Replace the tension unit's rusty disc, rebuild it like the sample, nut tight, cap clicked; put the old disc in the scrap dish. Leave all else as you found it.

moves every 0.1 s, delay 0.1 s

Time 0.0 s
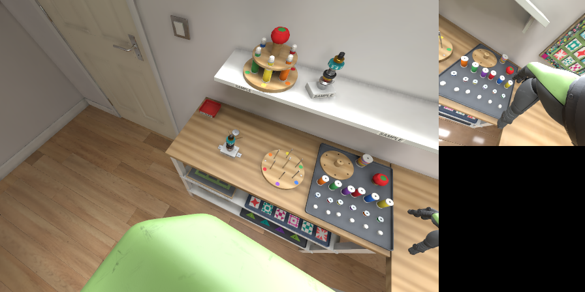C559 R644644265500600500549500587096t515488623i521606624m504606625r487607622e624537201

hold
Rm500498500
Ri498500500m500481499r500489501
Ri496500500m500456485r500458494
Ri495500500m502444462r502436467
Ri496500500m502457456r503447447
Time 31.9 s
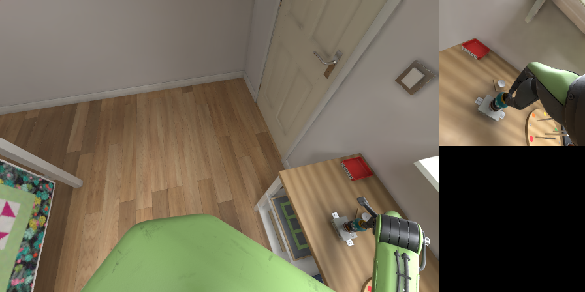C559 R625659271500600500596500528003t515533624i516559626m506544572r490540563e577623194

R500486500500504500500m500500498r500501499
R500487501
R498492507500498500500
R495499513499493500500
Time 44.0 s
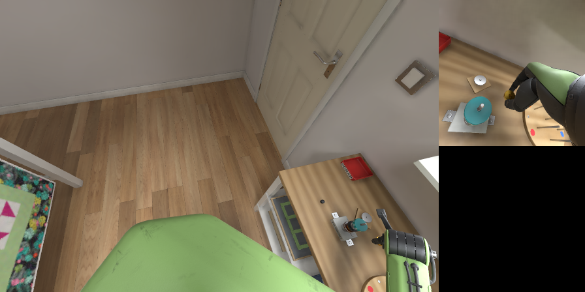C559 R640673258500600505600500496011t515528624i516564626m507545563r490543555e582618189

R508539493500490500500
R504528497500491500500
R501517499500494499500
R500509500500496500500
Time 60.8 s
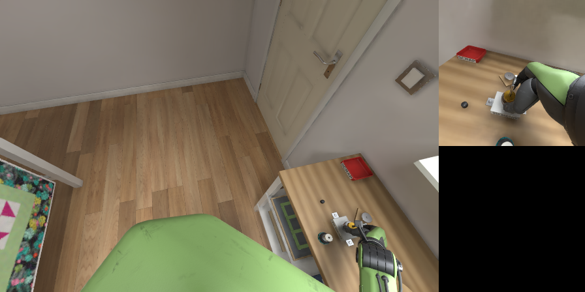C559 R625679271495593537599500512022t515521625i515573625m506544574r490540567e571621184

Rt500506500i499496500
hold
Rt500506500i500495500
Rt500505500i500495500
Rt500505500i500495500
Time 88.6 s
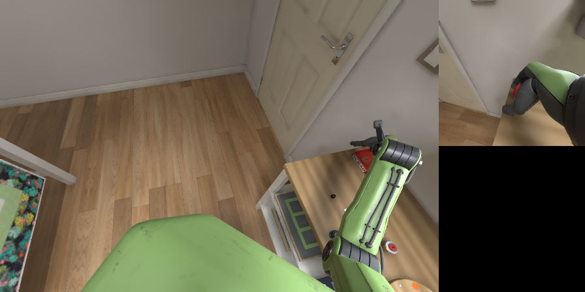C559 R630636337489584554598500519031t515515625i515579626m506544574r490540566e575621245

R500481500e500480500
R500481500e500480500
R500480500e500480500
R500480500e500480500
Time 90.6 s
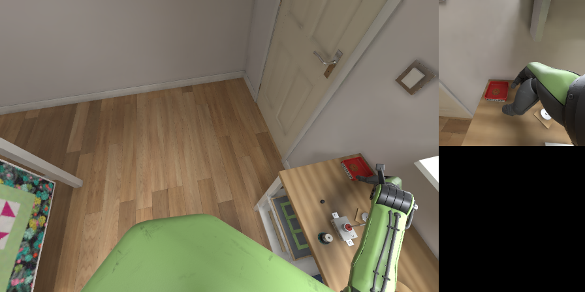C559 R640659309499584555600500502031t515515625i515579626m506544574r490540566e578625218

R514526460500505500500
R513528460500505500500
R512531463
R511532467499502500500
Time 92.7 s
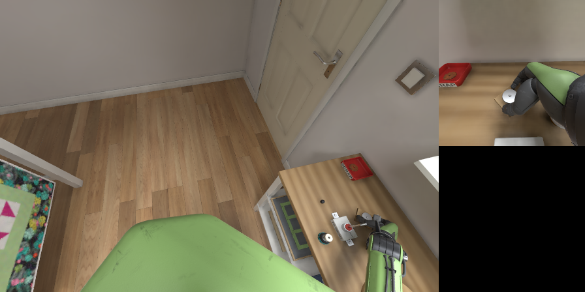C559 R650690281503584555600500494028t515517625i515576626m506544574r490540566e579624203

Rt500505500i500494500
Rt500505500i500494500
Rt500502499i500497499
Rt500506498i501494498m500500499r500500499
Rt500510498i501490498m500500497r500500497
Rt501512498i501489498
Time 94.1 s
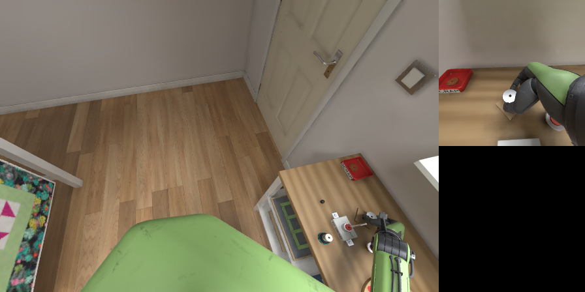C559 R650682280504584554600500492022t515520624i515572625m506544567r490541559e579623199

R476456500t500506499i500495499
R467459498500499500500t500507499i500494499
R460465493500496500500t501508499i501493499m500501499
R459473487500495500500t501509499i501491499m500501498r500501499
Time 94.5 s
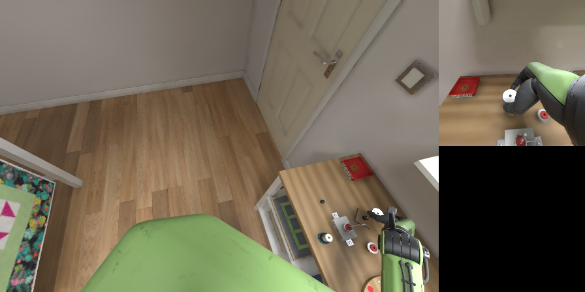C559 R641664280505584554600500490022t515521624i515572625m506544566r490541559e580619189

R466485481500494500500t501510498i501490498r500501498
R475495478500493500500t501511498i501489498m500500498
R486505485500495501500r500501498
R495511495500497501500t500507499i501493499
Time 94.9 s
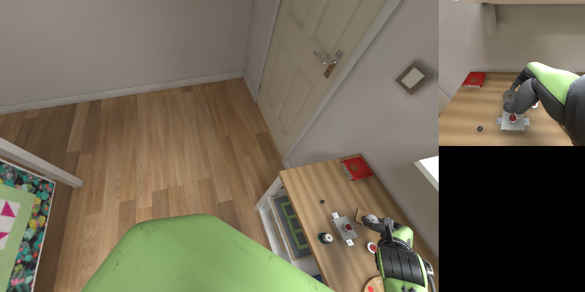C559 R627655272501584554600499499022t515521624i515571625m506545564r490542557e581611174

R499509500500498500500t500504499i501496499r500500501
R499503501m500500502
Rr500499503
Rm500500503
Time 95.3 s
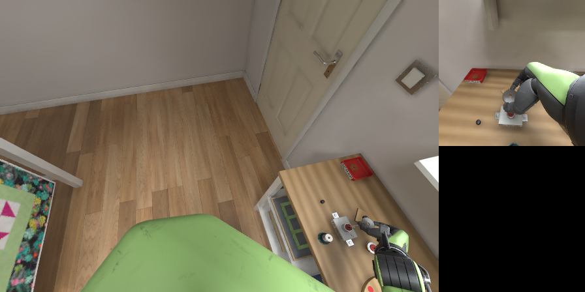C559 R625658271499584554600500502022t515521624i515572625m506544564r490543557e580611172

hold
R500502501
R500503501
R500503500500499500500
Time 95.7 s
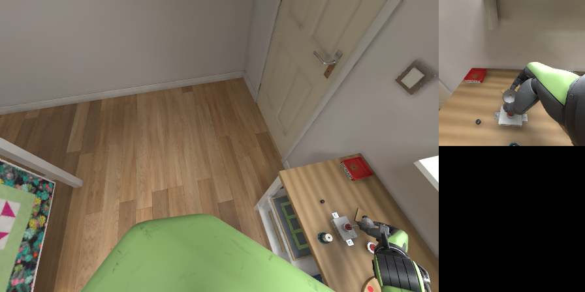C559 R625659271499584554600500502022t515521624i515572625m506544567r490542559e579611173

R500503500
R500504500
R500506501500499500500
R500513500500498500500
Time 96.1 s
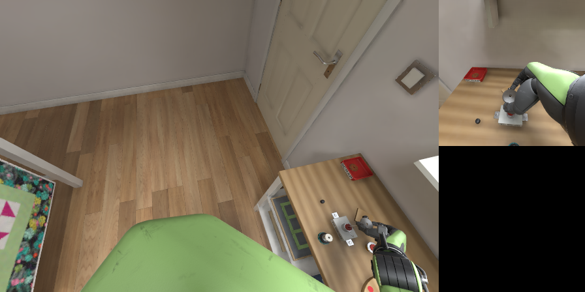C559 R625660271498584554600500503022t515521624i515572625m506544567r490542559e578612173

R500518500500497500500
R501513500
R501505500
R500501501
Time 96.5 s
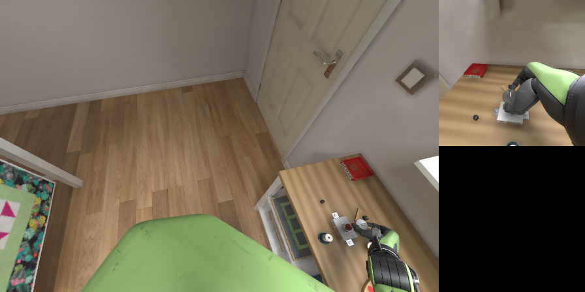C559 R625667271497584554600500506022t515521624i515572625m506544567r490542559e576614174

R499501501
R499502500
R499501499500499500500
R499501499
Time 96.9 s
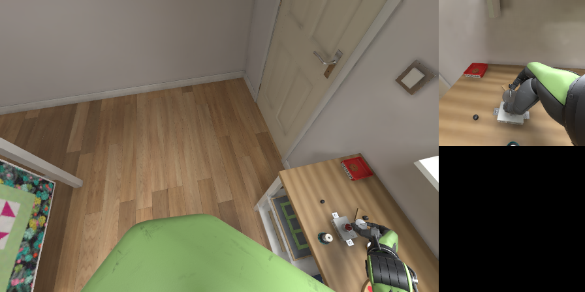C559 R625667271496584554600500506022t515521624i515572625m506544567r490542559e575615175

R501503499
R501512500500499500500
R500521500500498500500
R500527500500498500500
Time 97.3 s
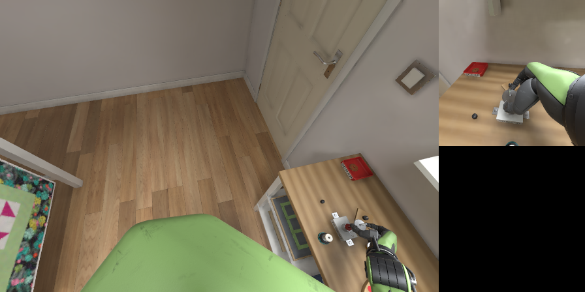C559 R625670271496584554600500508022t515521624i515572625m506544567r490542559e574615175

R500529500500498500500
R500523500500498500500
R500515500t500506500i500494500
R500507500t500505500i500495500
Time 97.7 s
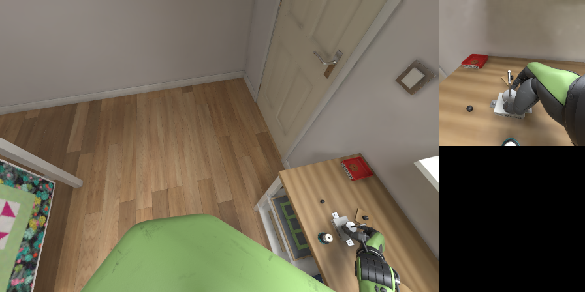C559 R625681271494584554599500511022t515521624i515572625m506544567r490542559e570620179

R500502500
Rt501505499
hold
Rt500504499i500496499
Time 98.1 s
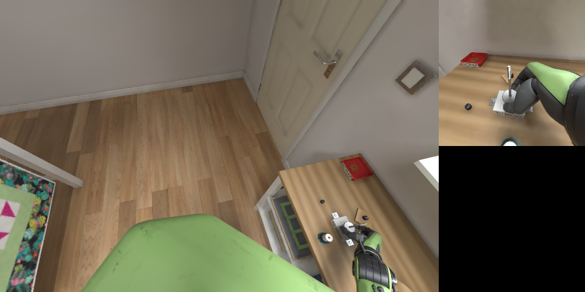C559 R625683271494584554599500511022t516521624i515572626m506544567r490542559e569620180

Rt500501500i500499500
Rt499499500i500501500
Rt499498500i500502500
Rt500497500i500504500
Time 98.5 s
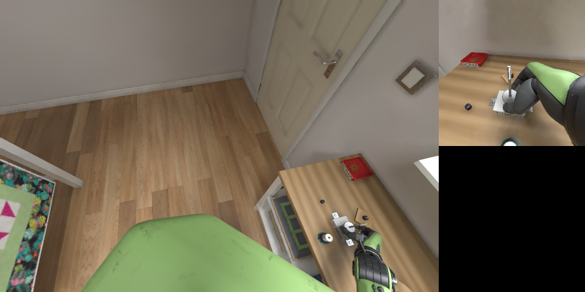C559 R625683271494584554599500511024t515520624i515573626m506544567r490542559e569620180

Rt500496500i500504500
Rt500497500i500504500m500500502r500499502
Rt500499500m500499504r500499504
R500499500t500499500i500502500m500499505r500499505
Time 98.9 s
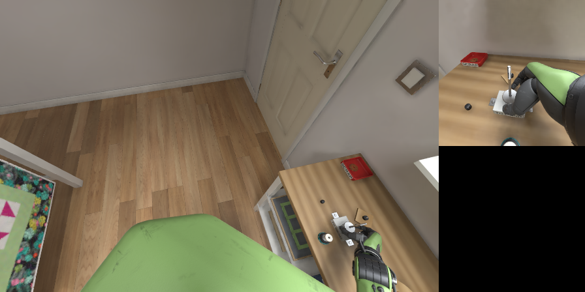C559 R625683271494584554599500511030t515516624i515577626m506544568r490541560e569620180

R500494496499500500500m500499505r500499504
R502489490498501500500r500499503
R512489478496503500500m500500502
R524491469494507500500r500500501
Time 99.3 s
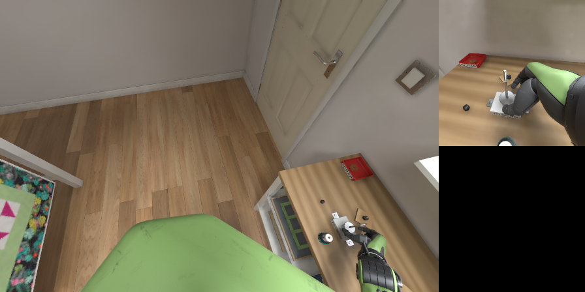C559 R626680268495585552600500510030t515516624i515578626m506543573r490540565e571618178

R534497469494511500500
R538503476495512500500
R530509485496509500500
R518511493497505500500
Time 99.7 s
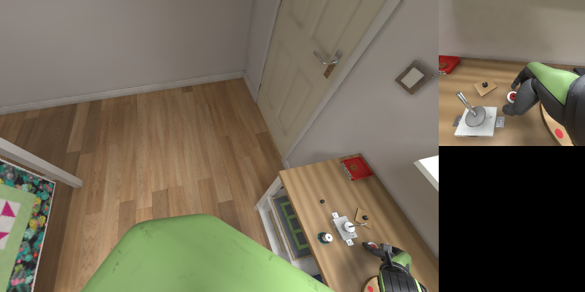C559 R641680255502589545600500495030t515515624i515579626m506543574r490540566e580611174

R508507497
R503501499500501500500
hold
hold
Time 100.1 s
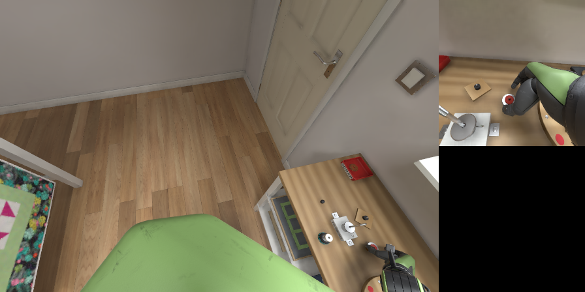C559 R644683254504590544600500491030t515515624i515579626m506543574r490540566e581613176

R500508500500498500500
R500515500500497500500
R499514500
R500508501500499500500
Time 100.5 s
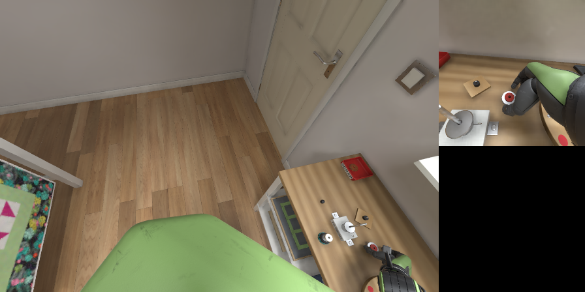C559 R644687254503590544600500494030t515515624i515579626m506543574r490540566e580614178

R500504501
R500502500
hold
hold
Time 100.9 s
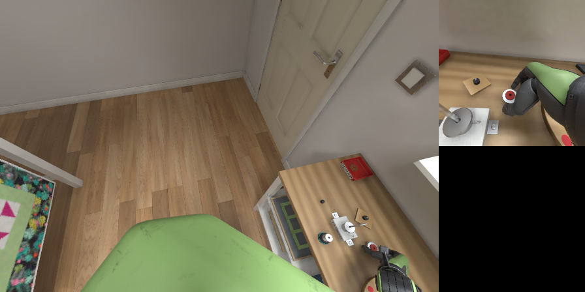C559 R644689254502590544600500495030t515515624i515579626m506543574r490540566e579615179

Rt500504500i500495500
Rt500505500i500494500
hold
Rt500504500i500494500
Rt500504500i500494500
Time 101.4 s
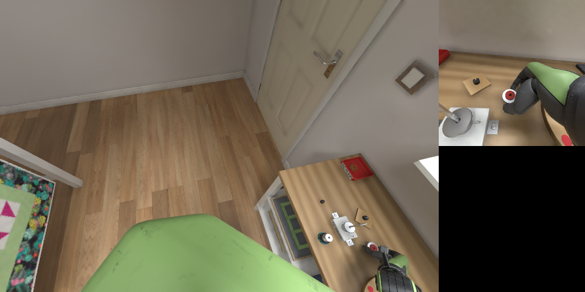C559 R644689254502590544600500495024t515519624i515574626m506543574r490540566e579615179

Ri500497500
Ri501496499
Rt500507499i501492498m500500498r500500498
Rt501510498i502488497m500500497r500500497
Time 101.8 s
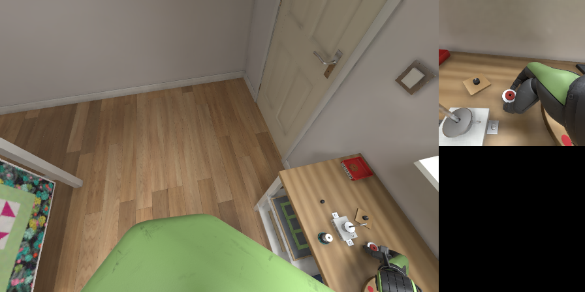C559 R644689254502590544600500495022t515520625i515572626m506543574r490540566e579615179

R500498500t501511498m500500497
R500496500t501512498i501489498m500500497r500500497
R499491500500501500500m500500497r500500497
R498485500500502500500m500500497
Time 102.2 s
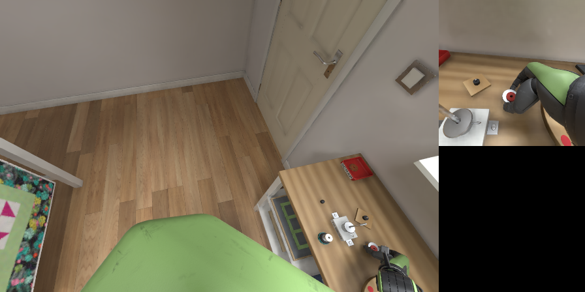C559 R644688254502590544600500495021t515521624i516570625m507543570r490540563e579615179

R495471502500504500500m500500497r500500497
R490458505500506500500
R483454509500505500500m500500497r500501497
R476455514500504500500
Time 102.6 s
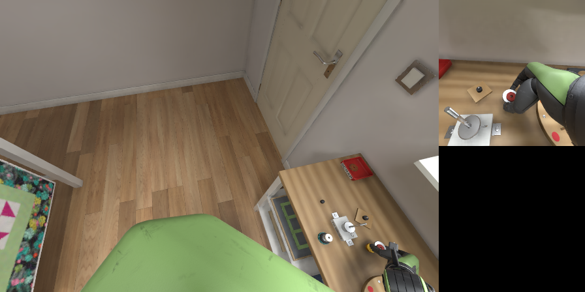C559 R642675255505590544599500488020t515521625i515570625m507543567r490540559e582610174

R471459521500501500500
R470466525500497500500m500501498r500501499
R474480529500494500500
R480494529500491500500
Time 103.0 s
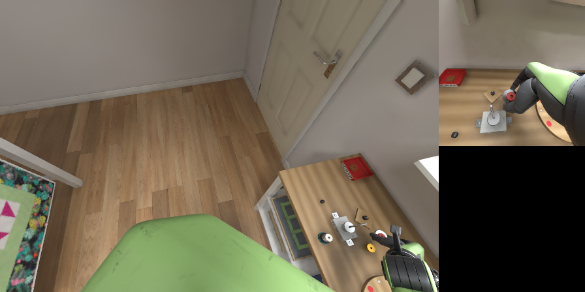C559 R631657263506590544599500487021t515521625i515570625m507544564r490541557e583609173

R489505519500492500500m500501499r500501499
R496510507500495500500
R499508501
R500503499
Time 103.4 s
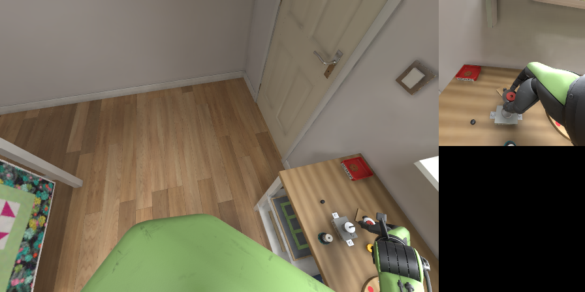C559 R625658271501590544600500497021t515521625i515570625m507545563r490543556e578616178

hold
hold
hold
hold
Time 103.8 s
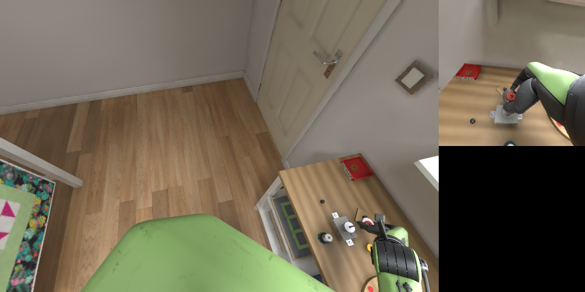C559 R625658271501590544600500498021t515521625i515570625m507545563r490543556e578616179

R501495497500502500500
R504492493500505500500
R511495484500508500500
R518501474500510500500
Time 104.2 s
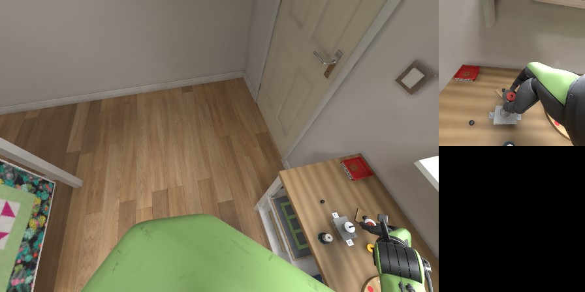C559 R626657269502590544600500494021t515521625i515570625m507545563r490543556e579614178

R524510471500510500500
R525519474500507500500
R524527480500502500500
R521533486500497500500
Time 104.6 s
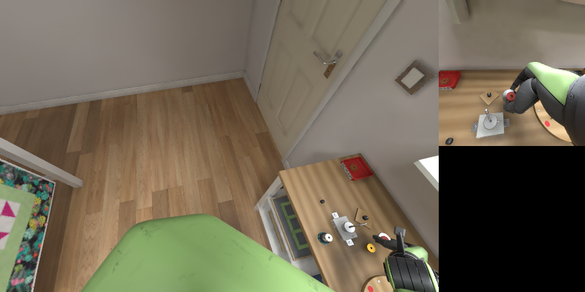C559 R636661258508590543598500481021t515521625i515570625m507545563r490543556e585606172

R516537492500494500500
R512539497499493500500
R508535499499494500500
R505530500500495500500
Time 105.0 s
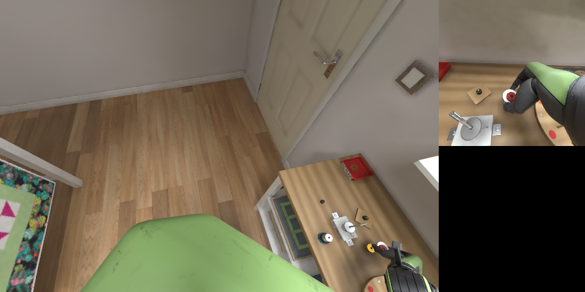C559 R643677254505590543599500488021t515521625i515570625m507545563r490543556e582610174

R502521501500496500500
R501513500500497500500
R501507500
R500504500
